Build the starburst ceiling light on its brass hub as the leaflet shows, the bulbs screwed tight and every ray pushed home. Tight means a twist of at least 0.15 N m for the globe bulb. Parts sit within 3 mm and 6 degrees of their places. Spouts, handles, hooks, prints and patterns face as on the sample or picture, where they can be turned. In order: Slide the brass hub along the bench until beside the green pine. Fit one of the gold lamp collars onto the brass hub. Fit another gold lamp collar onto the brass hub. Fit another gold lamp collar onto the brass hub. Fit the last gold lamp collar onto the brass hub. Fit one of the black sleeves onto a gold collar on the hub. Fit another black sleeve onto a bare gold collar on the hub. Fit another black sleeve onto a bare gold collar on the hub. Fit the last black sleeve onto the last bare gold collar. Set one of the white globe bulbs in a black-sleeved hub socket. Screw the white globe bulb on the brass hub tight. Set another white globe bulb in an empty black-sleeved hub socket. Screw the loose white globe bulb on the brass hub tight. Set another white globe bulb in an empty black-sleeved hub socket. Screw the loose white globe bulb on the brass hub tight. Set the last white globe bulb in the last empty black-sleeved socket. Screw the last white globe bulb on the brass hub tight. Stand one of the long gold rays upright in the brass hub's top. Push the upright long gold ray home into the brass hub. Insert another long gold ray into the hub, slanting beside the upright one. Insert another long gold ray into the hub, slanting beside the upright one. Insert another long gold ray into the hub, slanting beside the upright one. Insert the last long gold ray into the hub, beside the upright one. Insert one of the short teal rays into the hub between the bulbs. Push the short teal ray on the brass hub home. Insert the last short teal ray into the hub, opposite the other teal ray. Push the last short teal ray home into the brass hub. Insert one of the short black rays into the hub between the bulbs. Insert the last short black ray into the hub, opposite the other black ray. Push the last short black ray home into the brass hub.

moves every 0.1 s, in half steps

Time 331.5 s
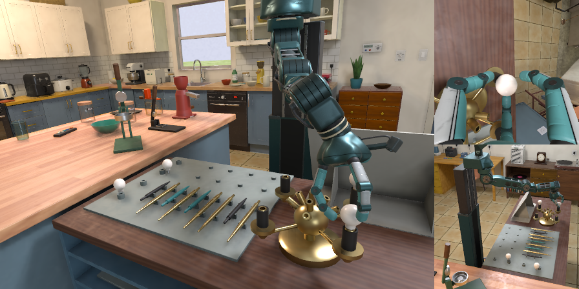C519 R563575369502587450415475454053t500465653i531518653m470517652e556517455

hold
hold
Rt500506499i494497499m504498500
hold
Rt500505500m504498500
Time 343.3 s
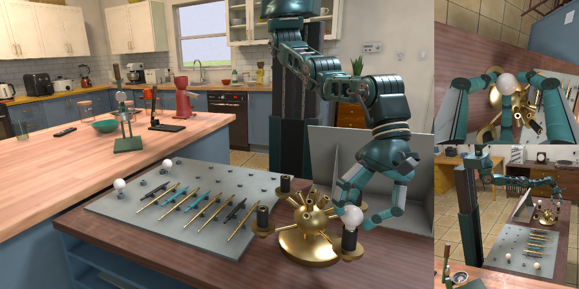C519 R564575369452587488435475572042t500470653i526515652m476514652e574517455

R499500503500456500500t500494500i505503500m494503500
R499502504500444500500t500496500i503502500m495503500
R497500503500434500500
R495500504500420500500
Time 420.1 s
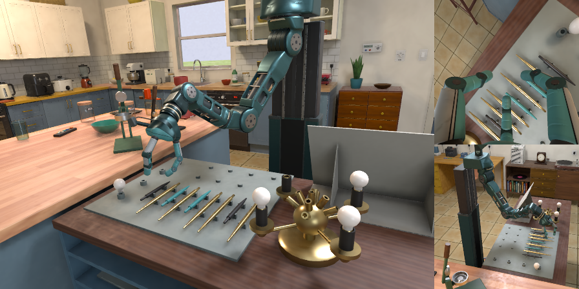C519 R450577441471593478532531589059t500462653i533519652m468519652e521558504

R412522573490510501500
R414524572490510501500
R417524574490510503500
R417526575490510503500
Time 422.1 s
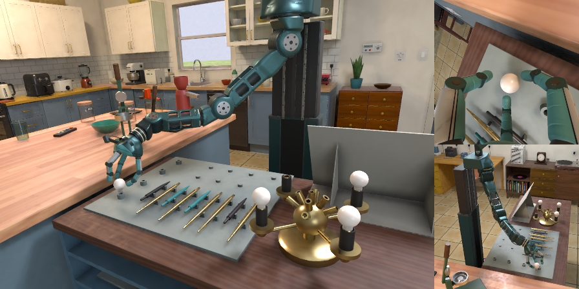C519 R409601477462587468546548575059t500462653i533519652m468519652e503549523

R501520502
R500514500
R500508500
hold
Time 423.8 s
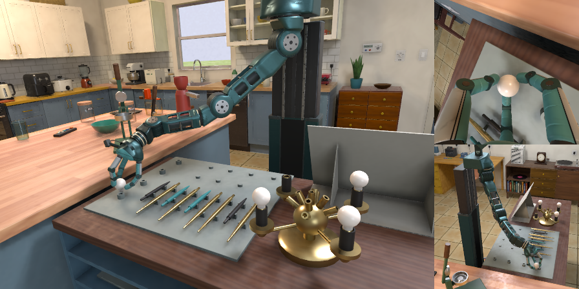C519 R409604477463587467546548575036t500477652i525514652m476514652e502547523

hold
R500496500m510495496
R500484500
R502466499
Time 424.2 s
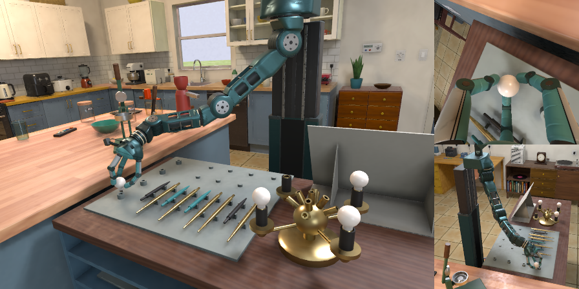C519 R409602477463587467546548575036t500477652i525514652m477514652e502548523

R511444494500496500500t500508497i489494496m510494496
R527432487500490500500
R555440476500478500500t500509497m511494496
R583456464499468498500t500509496i488493495m512494495
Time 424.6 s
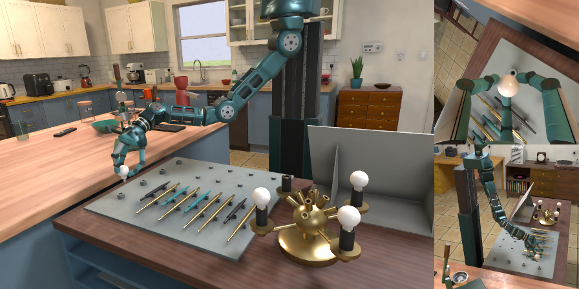C519 R417590474466587463537548580036t500477652i525514652m477514652e507553523

R598468458499462498500t500510496i487492495m513493495
R601472456497460499500t500511496
R601474456497458499500
R602474458499460498500
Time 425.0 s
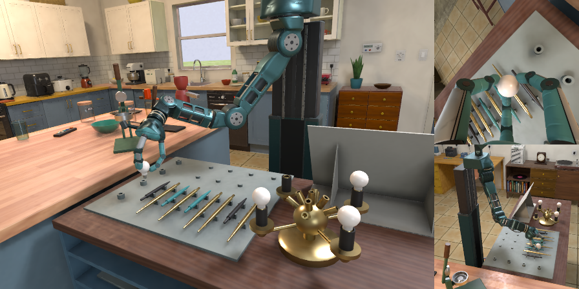C519 R439583465478587455513548586036t500477652i525514652m477513652e514560523

R604474458499460498500
R604476458497460497500
R605476459499462498500
R605476461499462498500
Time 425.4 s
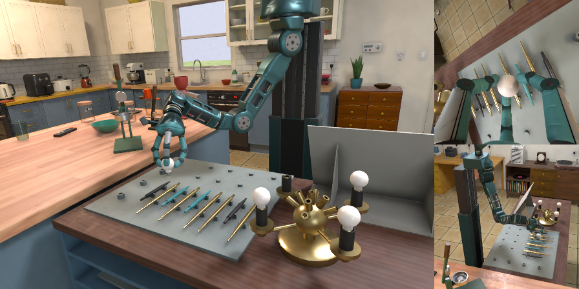C519 R461578456492587451490548587036t500477652i525514652m477513652e520564521

R605476461499460498500
R605476461499460498500i486492495m514493495
R605476461497462499500
R605476461497462499500
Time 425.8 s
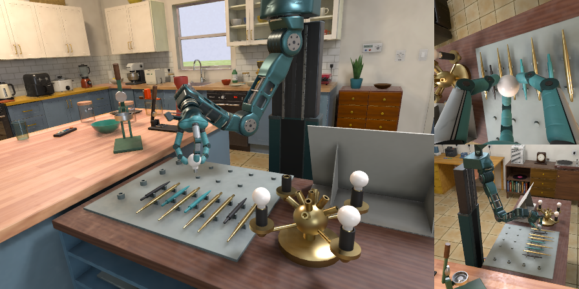C519 R484573448506586450467549581036t500477652i524514652m477513652e525566517

R606476463499462498500
R606476465499462498500m514493494
R607476467500462500500
R608476469500462500500
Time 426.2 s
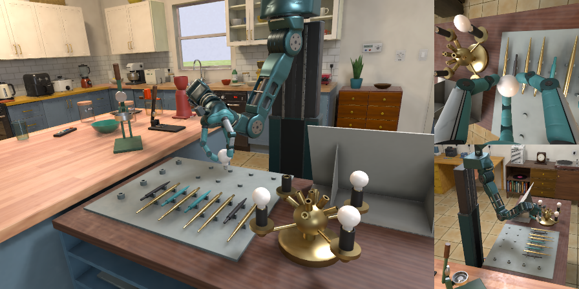C519 R507568441519587454446548569036t500477652i524514652m477513652e529566512

R608476469500462500500
R606478470499464498500
R608478471499464498500
R606480472498464501500
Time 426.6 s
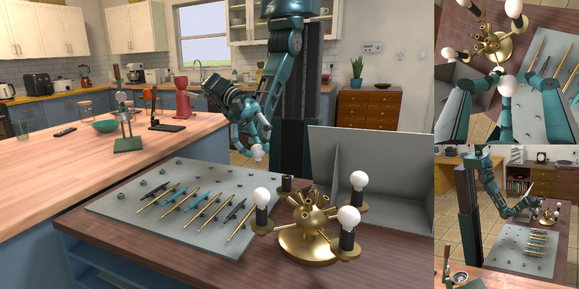C519 R530563435530587460430548552036t500477652i524514652m477513652e534566504

R601492473498466501500t500510496i486492494m514493494
R587508476500470500500m514493494
R556526484499480498500m514494494
R523536494m514494494
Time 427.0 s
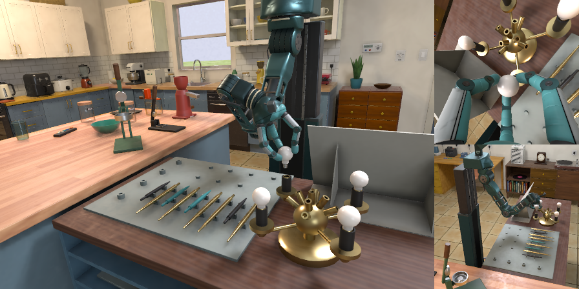C519 R546566431537587466421548538036t500477652i524514652m477513652e540566499

R504528501499498498500m514494494
Rm514494494
Rm514494494
Rm514494494
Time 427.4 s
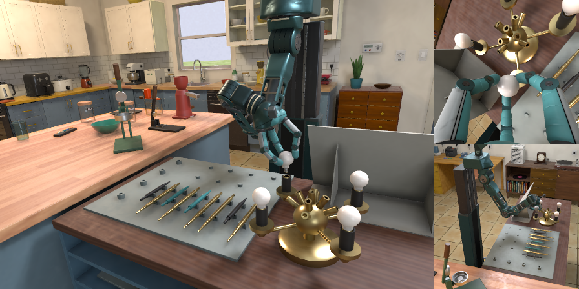C519 R546569431537586466421549537036t500477652i524514652m477513652e541567501

Rm514494494
R502506499501500502500m514494494
R504512499m514494494
R504516499503500501500m514494494
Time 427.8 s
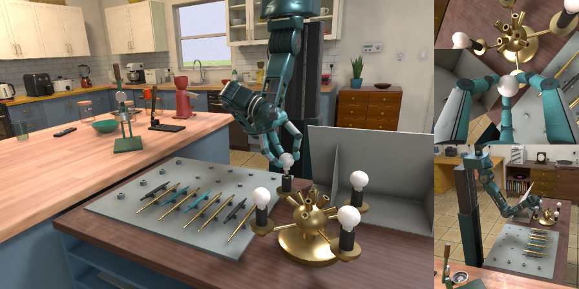C519 R546571431537587466421548538036t500477652i524514652m477513652e542567501

R502518499m514494494
R500516500m514494494
R500514500m514494494
R500508500m514494494
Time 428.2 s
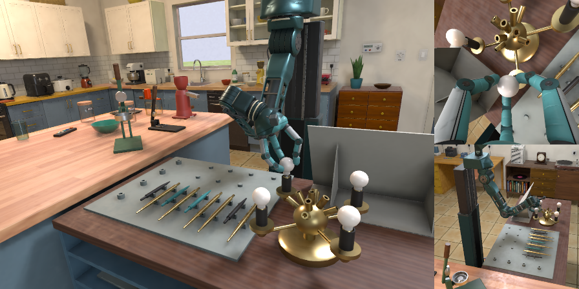C519 R547574431536587467421548538035t500477652i524514652m477513652e543568502

Rm514494494
Rm514494494
Rm514494494
R500502500500508500500m514494494
R502504499500542500500m514494494
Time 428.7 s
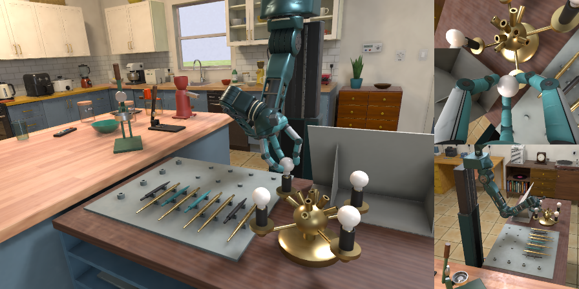C519 R547574431536587466421548539035t500477652i524514652m477513652e543569503

R504504501500580500500m514494494
R506504500501598502500i487493495m514494494
R506504500500600500500m514494495
R506504498500592500500m514494495
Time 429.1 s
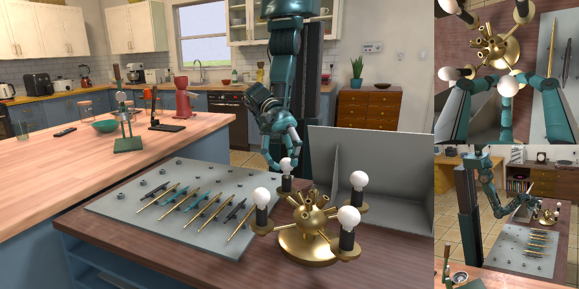C519 R547574431508587452459547578035t500477652i524514652m477513652e557576516

R506504498500582500500m514494495
R504504499500572500500m514494495
R503502497498546501500m514494494
R502502499m514494494
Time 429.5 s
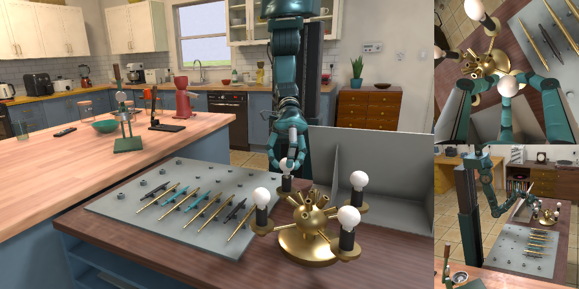C519 R547574431485587453501548588035t500477652i524514652m477513652e564578520

R500502500499504498500m514494494
Ri486492494m514494494
Rm514494494
Rt500508497i490494496m511496496
Rt500503499i496498499m504499499
Rt500499500i501500500m499500500
Rt500499500
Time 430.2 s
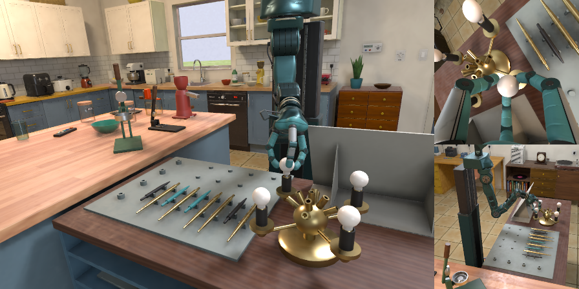C519 R547574431484587453503548588038t500475653i526515652m476514652e564578520

Rt500498500i501501500m499501500
Rt500498500i502501500m498501500
R500502500500494500500t500493500i505503500m495503500
R498500501497472497500t500491500i506503500m495503500
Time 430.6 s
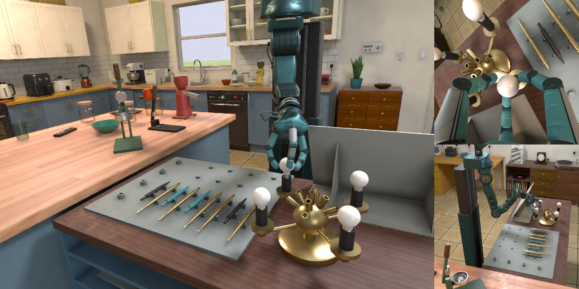C519 R547574431486587453499548588047t500470653i529517652m473516652e564578521

R493500504494448494500i503502500
R491498505491434492500t500497500i500500501
R492498502491426490500i499499500
R494498500492420488500
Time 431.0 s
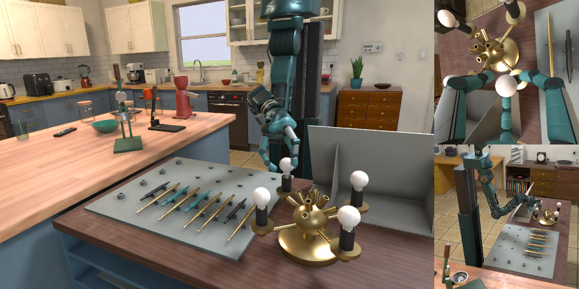C519 R546574432516584448462553575053t500465653i530518653m470517652e558577520

R492500496494414487500
R494498494496408487500
R494498494499408484500
R494498494501414483500
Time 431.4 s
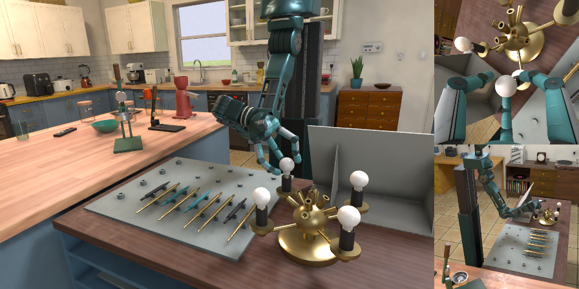C519 R546574431549580465432560543053t500465653i530517652m470517652e542569505

R496498495502434487500
R501498497502466493500
hold
hold
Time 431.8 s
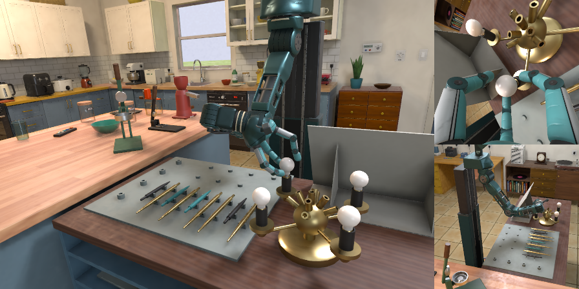C519 R545574431562577483426564521053t500465653i530517652m470517652e535561495

hold
R500502500500500500500
Rt500503500i498499500m501499500
Rt500506500i496498500m504498500
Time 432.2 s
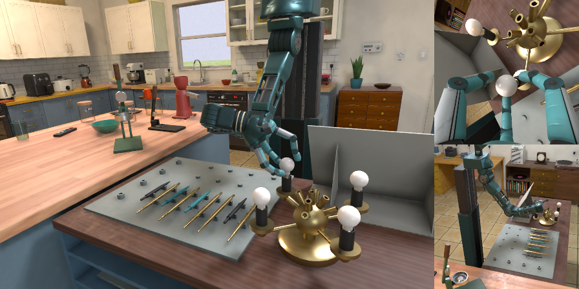C519 R545574431562577483426564521051t500467653i529517652m470517652e535561495

hold
Rt500506500i496498500m504498500
Rt500505500i496498500m504498500
Rt500505500i496498500m504498500
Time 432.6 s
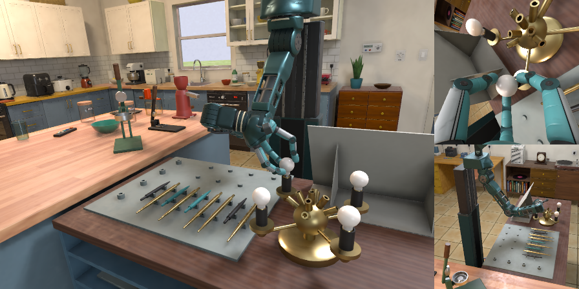C519 R546574431562577482426564521039t500473653i524514652m475514652e535561495

Rt500500499i496498500m504498500
Rt500502499i499500500m501500500
R500500500500506500500t500507498i495497498m506497498
R501502502500534500500t500511496i490494495m511494495
R504502505501568502500t500513496i486492494m514492494
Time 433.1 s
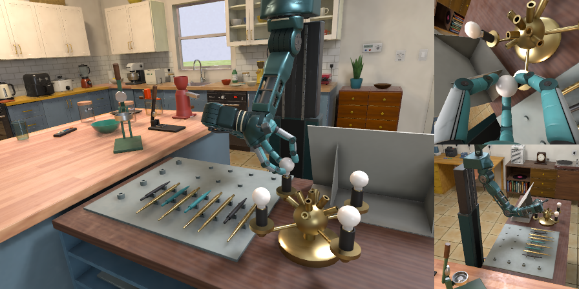C519 R546574431560577477428564528037t500475653i523513652m476514652e537564498

R505502509500590500500i488493495
R507502508500594500500
R508502506500594500500
R508502504500594500500t500512495
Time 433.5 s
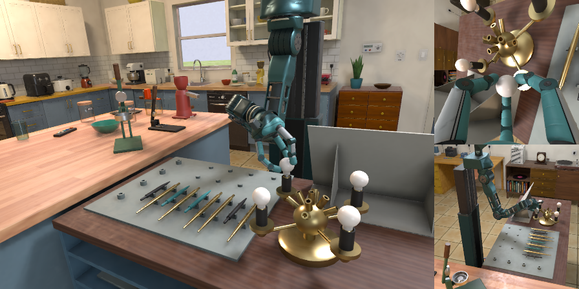C519 R546574431533577446460563566036t500475653i523513652m476514652e553576519

R508502504500582500500
R507502502500568500500
R507502502500560500500
R505500503498542501500
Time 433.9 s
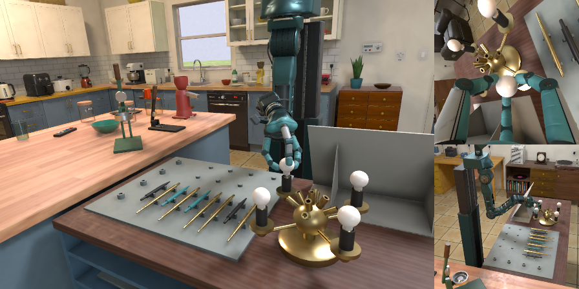C519 R546574431501577437499563577036t500475652i523513652m476514652e565579532

hold
R503500501500504500500
hold
hold
